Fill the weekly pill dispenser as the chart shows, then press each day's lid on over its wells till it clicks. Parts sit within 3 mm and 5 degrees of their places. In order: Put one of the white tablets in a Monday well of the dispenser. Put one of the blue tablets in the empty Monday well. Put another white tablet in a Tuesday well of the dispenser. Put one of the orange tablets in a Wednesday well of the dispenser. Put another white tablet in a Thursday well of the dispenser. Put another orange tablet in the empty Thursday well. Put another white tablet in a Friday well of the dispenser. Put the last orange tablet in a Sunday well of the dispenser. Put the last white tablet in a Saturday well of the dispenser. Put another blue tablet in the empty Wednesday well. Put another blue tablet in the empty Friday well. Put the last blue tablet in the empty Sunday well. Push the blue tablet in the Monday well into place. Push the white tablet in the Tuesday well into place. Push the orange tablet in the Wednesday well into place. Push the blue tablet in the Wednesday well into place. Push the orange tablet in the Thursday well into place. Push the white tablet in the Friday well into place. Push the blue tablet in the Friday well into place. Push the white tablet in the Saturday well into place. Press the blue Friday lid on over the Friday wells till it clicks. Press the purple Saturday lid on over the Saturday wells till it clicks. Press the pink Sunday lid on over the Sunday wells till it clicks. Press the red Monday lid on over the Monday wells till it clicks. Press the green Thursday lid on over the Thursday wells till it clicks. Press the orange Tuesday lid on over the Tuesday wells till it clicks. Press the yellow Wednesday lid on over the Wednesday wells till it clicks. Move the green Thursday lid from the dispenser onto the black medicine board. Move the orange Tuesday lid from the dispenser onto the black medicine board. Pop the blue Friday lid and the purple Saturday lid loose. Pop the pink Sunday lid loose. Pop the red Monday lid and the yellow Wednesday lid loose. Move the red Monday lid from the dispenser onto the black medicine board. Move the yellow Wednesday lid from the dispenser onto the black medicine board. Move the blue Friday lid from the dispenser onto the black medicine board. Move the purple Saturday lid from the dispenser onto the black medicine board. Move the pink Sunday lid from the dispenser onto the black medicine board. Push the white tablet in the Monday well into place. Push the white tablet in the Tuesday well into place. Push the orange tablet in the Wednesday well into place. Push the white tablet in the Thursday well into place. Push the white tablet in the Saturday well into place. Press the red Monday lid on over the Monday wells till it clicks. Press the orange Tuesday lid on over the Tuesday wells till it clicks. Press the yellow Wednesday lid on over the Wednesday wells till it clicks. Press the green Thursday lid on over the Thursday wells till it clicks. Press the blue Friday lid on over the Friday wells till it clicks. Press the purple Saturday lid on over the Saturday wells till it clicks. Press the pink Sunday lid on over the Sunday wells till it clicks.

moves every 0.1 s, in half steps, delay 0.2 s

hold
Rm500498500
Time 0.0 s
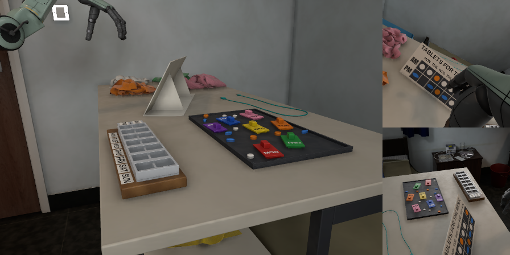C517 R417490535500600500600500493115t519487648i527625649m505626650r484626645e354489475

Ri497500500m500477498r500488501
Ri495500500m501448482r500451492
Ri493500499m502436455r502430465
Rm502453450r503440438
Rm502480464r504472445
hold
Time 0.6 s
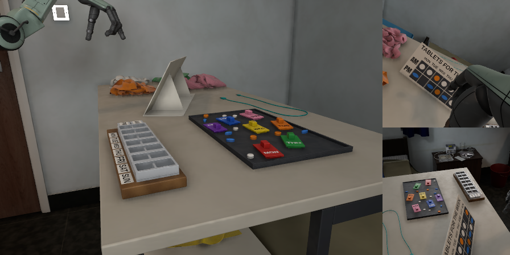C517 R417490535500600500600500493084t519487647i521622650m507558609r485554611e354489475

Rm500498492r500500491
Ri500501500m500499494r500500497
R513496507t500503501i500497500m500500496
R535492516t500507501i500494500
R560490522500502500500t500510501i500491500
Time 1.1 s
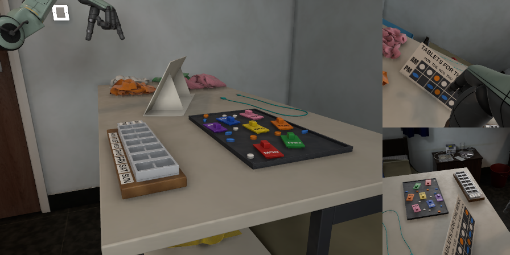C517 R419490536500600500600500493078t520488648i520618650m508552590r487548580e355488476

R580488521500506500500t500511500i500490500
R594488510502508499500t500510500i500490500
R599492494502506499500t500510500i500489498
R599496474502506499500t500510500i500489492
R595498456502508499500t500510496i501490487
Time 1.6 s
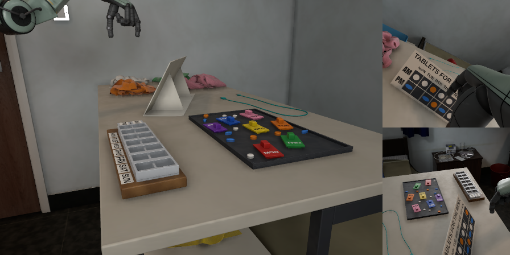C517 R439488539499600499599501488056t520503649i520604650m508553590r487548580e367474478

R587504442502508499500t500511488i501491483
R577508433502508499500t501510484i502491488
R565510421502508499500t502508484i502491494
R556512413500506497500t502508491i502490499
R543516408500508497500t501509496i501495500
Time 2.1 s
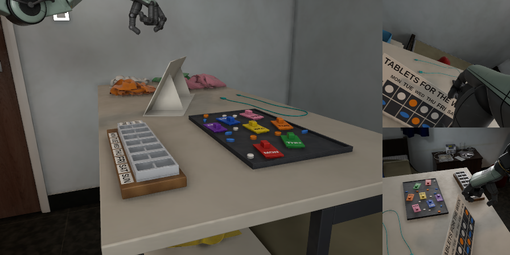C517 R462489522499600500598501481030t521520633i522587631m508553590r487548580e379472470

R529518404500508500500t500510499i500495500
R514520401500508500500
R500520399500508500500t500503500i500498500
R485520405498508501500
R473520417498506501500t500501500
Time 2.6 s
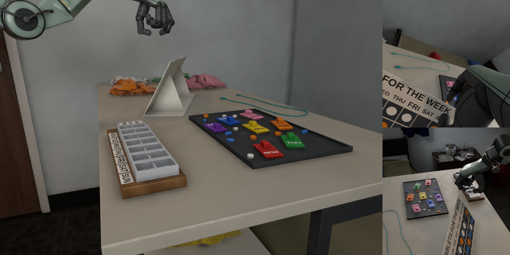C517 R469494496500600501597500474015t522532629i523579631m508553590r487548580e382485455

R468516436497504500500t500500499i500497499m500500499
R470512452497504500500t501504498i501494498m500500497r500500497
R479508473498504501500t500500499i500499500m500500501r499500500
R491502492t500501501i500502501m500500501r500500501
R499500498t500500501
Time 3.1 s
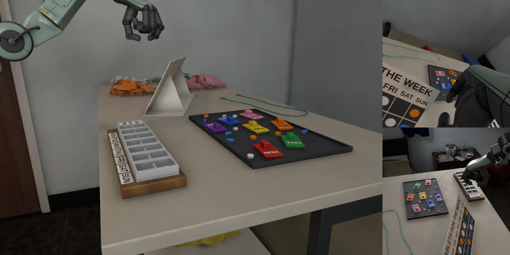C517 R461498479501600500595499470010t522534628i524575629m508552588r487548578e377496447

hold
hold
R506498488
R517498469
R528506448500502500500
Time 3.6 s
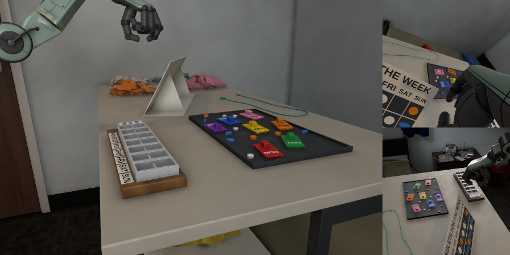C517 R462498477500600500595500469012t522534629i524578631m508552590r487548580e377496446

R536520429500506500500
R542532417500510500500
R543540416500510500500
R543544416500512500500
R545544417500512500500
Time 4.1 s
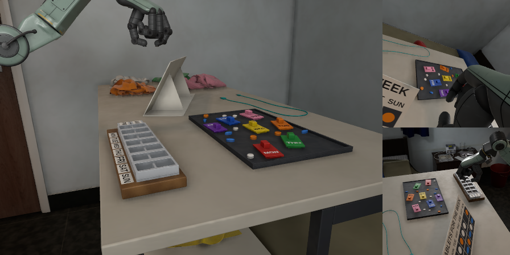C517 R473506457499600500593501463012t522534629i524578631m508552590r487548580e381499436

R543546418500510497500
R543548418500510497500
R541550420499512498500
R541550420499512498500
R538548425499510498500
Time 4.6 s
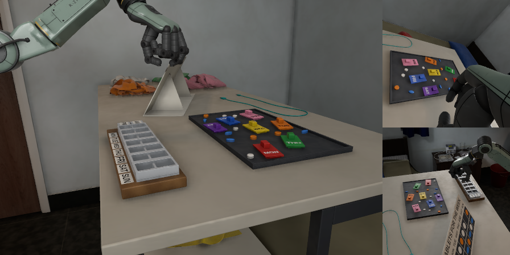C517 R484517436500600500589501454012t522534629i524578631m508552590r487548580e383501424

R534544433500508500500
R528536448499508498500
R521528461500506497500
R511518479
hold
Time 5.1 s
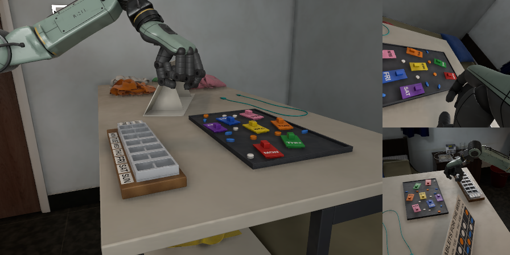C517 R492529419499600500585501447012t522534629i524578631m508552590r487548580e385501417

hold
hold
hold
B501500501
B507500505
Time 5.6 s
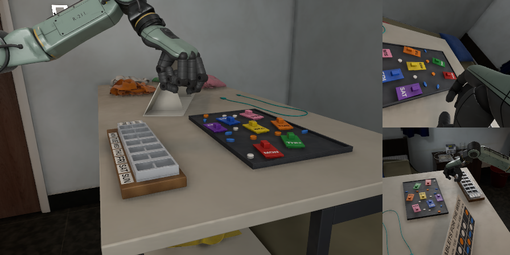C517 R493530418500600500585500447012t522534629i524578631m508552590r487548580e385501416

B518500513
B529501522
R507506502 B539501530
B547501534
B553502539
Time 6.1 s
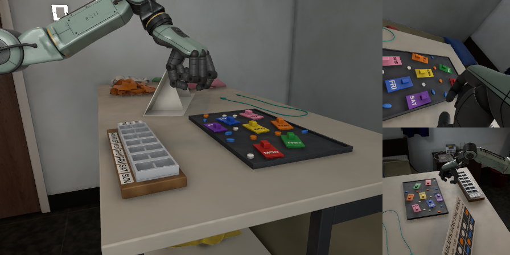C517 R503530430500600501588500452012t522534629i524578631m508552590r487548580e395501421

R501500502 B555502542
B555502541
B552502538
B547502535
B540501529
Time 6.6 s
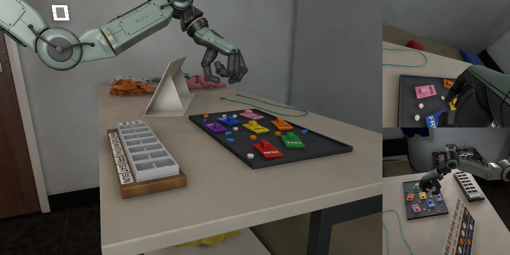C517 R527530463500600500594500466012t522534629i524578631m508552590r487548580e422501437

B530501521
B519501514
R496496495
hold
hold
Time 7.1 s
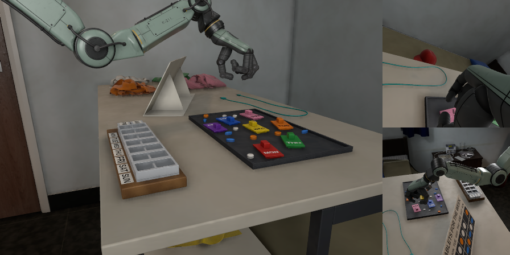C517 R536530479500600500596500473012t522534629i524578631m508552590r487548580e433501446

hold
hold
hold
hold
hold
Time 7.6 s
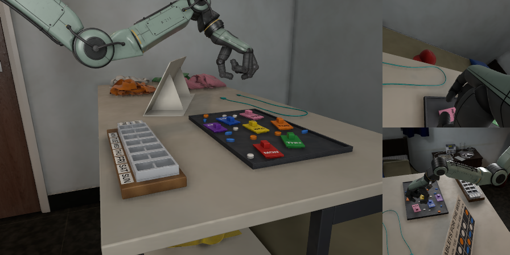C517 R536530478500600500596500473012t522534629i524578631m508552590r487548580e433501445

R495508484501514502500 B500500500
R494520469501526504500
R495528464501532504500
R495530464501534504500
R493532465501534504500
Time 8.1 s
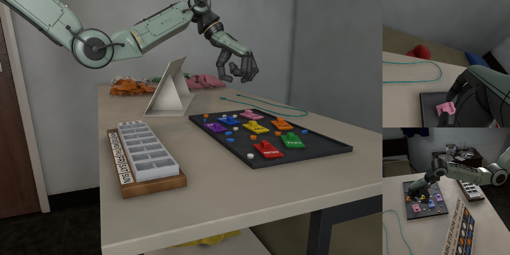C517 R534534472498600502589503455012t522534629i524578631m508552590r487548580e433502444

R493534465501534504500
R493536465502534503500
R493534465502532503500
R494530469502528503500
R496524478502524503500
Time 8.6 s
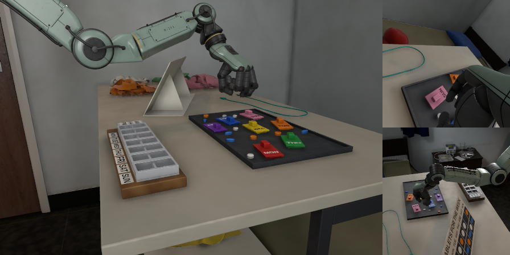C517 R532543463495600505572507431012t522534629i524578631m508552590r487548580e434502443

R496514488501514502500
hold
hold
hold
R501526502498500501500
R501550502
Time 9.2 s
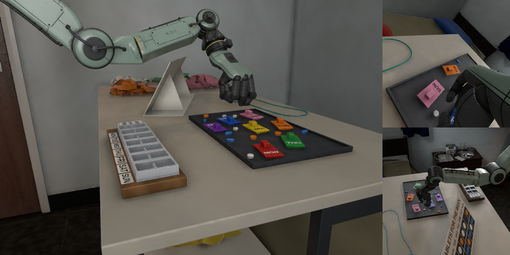C517 R532546460495600507564508424012t522534629i524578631m508552590r487548580e434501442

R498548501
R498532501
R500520500
R500514500
R500508500501500502500
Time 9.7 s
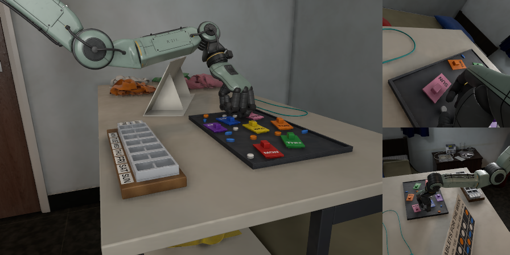C517 R532556461494600506564508424012t522534629i524578631m508552590r487548580e434502442

Ri499501501
Ri499502501
hold
hold
R498502501
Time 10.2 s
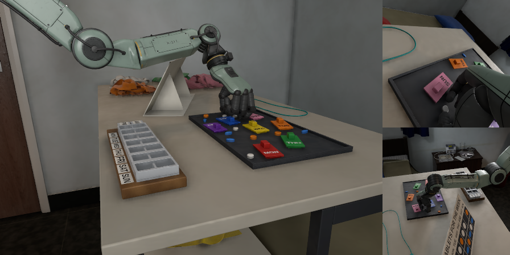C517 R532557460494600506564509423012t522534629i523578630m508552590r487548580e434502442

R500496500i499502502
R500496500
hold
hold
hold
Rt500502500i500498499
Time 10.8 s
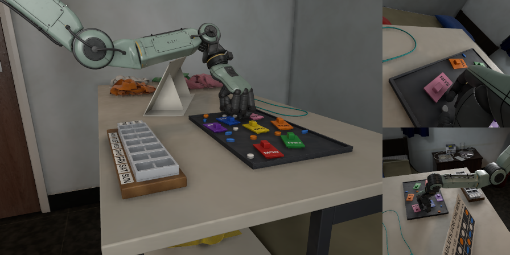C517 R532556461494600507564509424013t522534629i523579631m508552590r487548580e434502442

Rt500505500i501494499
hold
Ri501495500
Ri501495500
Ri501495500
Rt500501500i500495500
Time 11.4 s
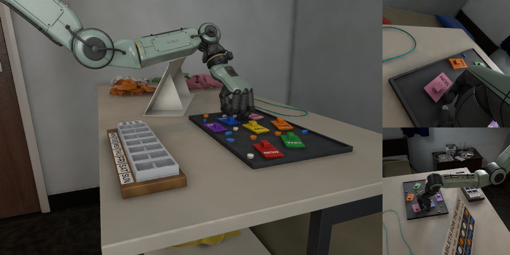C517 R532556461494600507564509424004t522539629i524573631m508552589r487548580e434502442

Rt500503500
Rt500504500
Rt500504500
Rt500501499i500497499r500500499
Rt500503497i501495497m500500497r500500497
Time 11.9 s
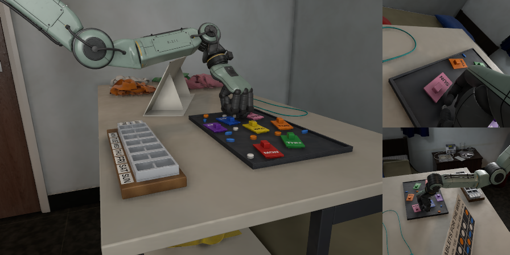C517 R532556461494600507564509424000t522542630i524569631m508552589r487548580e434502442

Rt501505496i502493496m500500496r500500496
Ri501494497
Rt501506498m500500496r500500496
Rt500504499i500496499m500500496
Rt500503499m500500496r500500497
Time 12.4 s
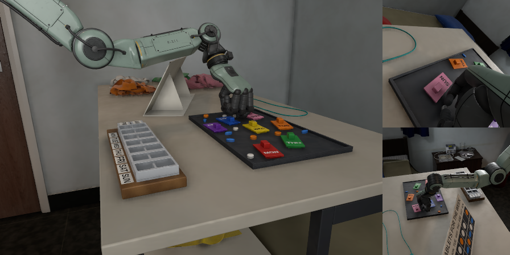C517 R532556461494600507564509424000t522541629i525568631m508553585r487548575e434502442

R500498500m500500496r500501497
R500488500i501497498m500500498r500501498
R498478497500498500500
R483470485499488498500m500500501r500501501
R466468473499478498500i500498499
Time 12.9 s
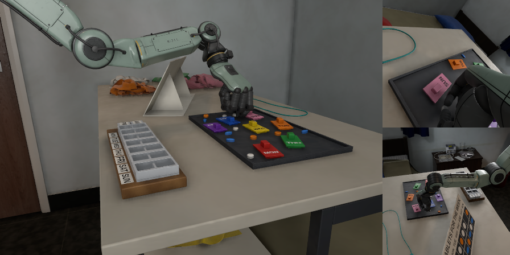C517 R531553460494600506565509425000t522541629i525567631m508553580r487549571e434502442

R456470463499472498500t501504498i500497499
R450474455499468498500
R443480453497466500500t501505498i501496498m500501498r500500498
R438484449497464500500t501505497i501495497m500501497r499501497
R432486449499464498500t501506497i501494497m500500497
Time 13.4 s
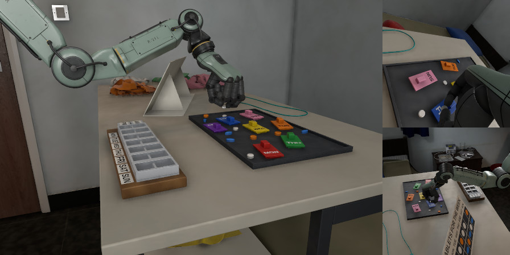C517 R519546450495600504582506444000t522541629i525567631m508553581r487550572e419515432

R429490448499462498500m500500497r500501497
R429494451499462498500t501507497
R428498452500462500500
R428502452500462500500m500501499
R427506455499464498500
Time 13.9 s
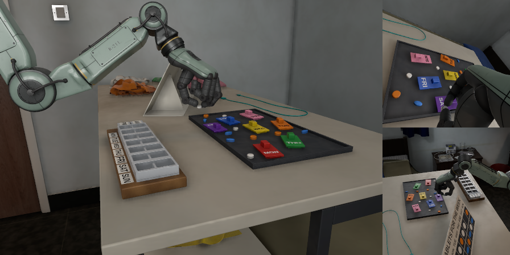C517 R500543437496600501597504476000t522541629i524567631m508553576r487551568e399526420

R424508458500464497500
R424510461502462499500
R423512463500462500500t500506497
R425516465500464500500
R431516470502466499500
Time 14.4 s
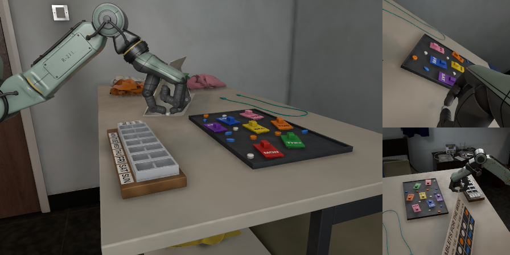C517 R479545425499600500599501512001t522541629i524567631m508554576r487551568e376530413

R442514474502472499500
R459512484500480500500
R482506494
Rt501505498i501495498
Rt501503498i501496498m500499502r500500501
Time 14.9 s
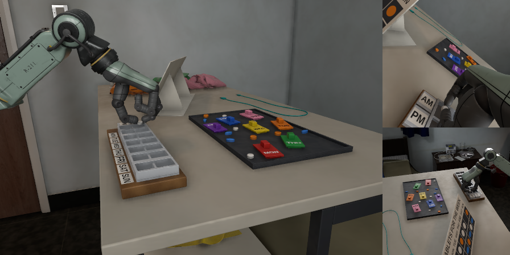C517 R466548420501600500594499534001t522541629i524567631m508554576r487551568e363530414

R500502500t501503499m500499503r500499503
Rt500502499i500498499m500500502r500499501
R500504500t500501500i499500500m500501498r500500499
R500506500t499500500i500501500
Rt500499500
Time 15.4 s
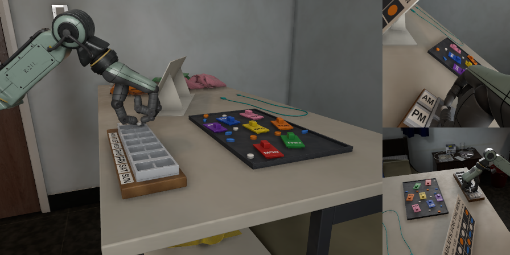C517 R466549420500600500594500534001t522541629i524567631m508554577r487551569e363530414

R500496500t500498500i500502500
R500484500t500496500i499506500m500499505r500499504
R512476499500494500500t500494500i499508500m500499507r500498507
R535474493498480501500t500496500m500500507r500497508
R556478487498470504500t500499500m500500507r500499507
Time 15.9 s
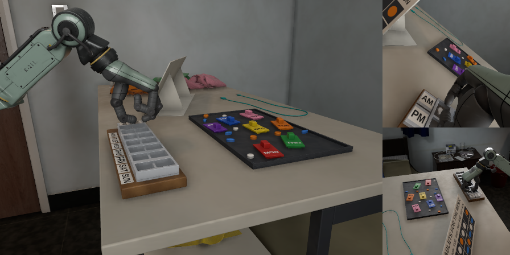C517 R468545420500600500593500538009t522536629i524574631m508553581r487549573e366530413

R566484484500466503500m500499506r500500505
R568490483500464503500i500500499m500499505r500500503
R568492483498464501500m500499503
R569494484498464501500m500500502
R569498484497464502500
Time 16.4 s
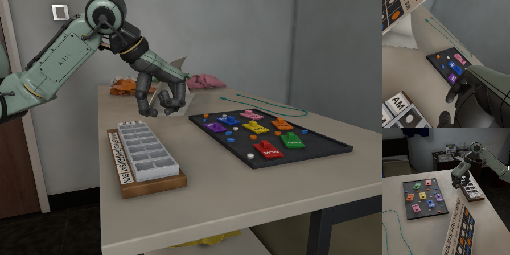C517 R484542415498600498577503564009t522536629i524576631m508552588r487548579e393528408

R571498483497464502500
R569500482498464501500
R568502483497464500500
R567504486497464500500
R567506486497466500500
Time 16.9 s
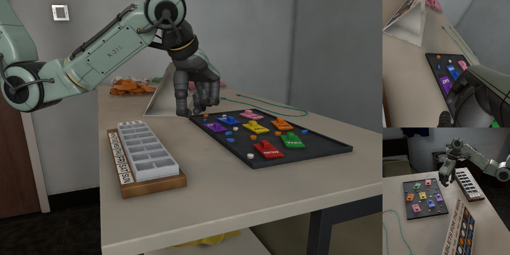C517 R503542410496600495550506586009t522536629i524576630m508552589r487548579e418518402

R565508485497468500500
R557510486497470500500
R545512490499474498500
R532514493499480498500
R515508496
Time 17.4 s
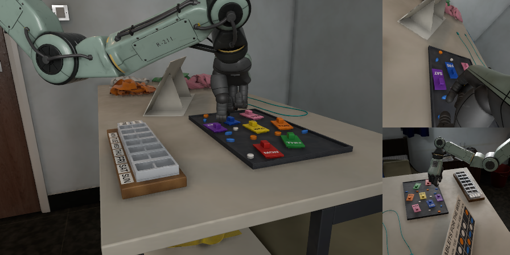C517 R520545406498600492522508597009t522536629i524576630m508552589r487548579e437503398

hold
hold
R500524500499504498500
R502548499499508498500
R500546500
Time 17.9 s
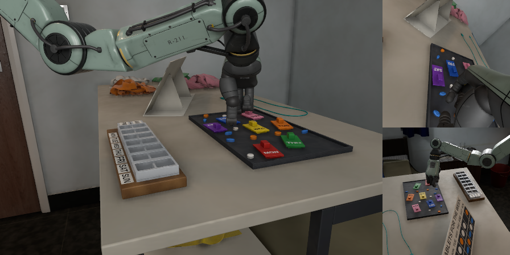C517 R522548406499600491519509598009t522536629i524576630m508552589r487548579e439501398

R500530500
R497518500
R497512500
hold
hold
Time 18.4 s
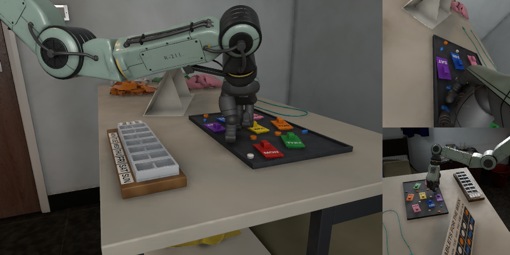C517 R522556406499600491521509597009t522536629i524576630m508552589r487548579e437503398

hold
Rt500503500i500497501
Rt500505500i500495501
hold
Ri501494500
Ri501494500
Rt500502500i501494500
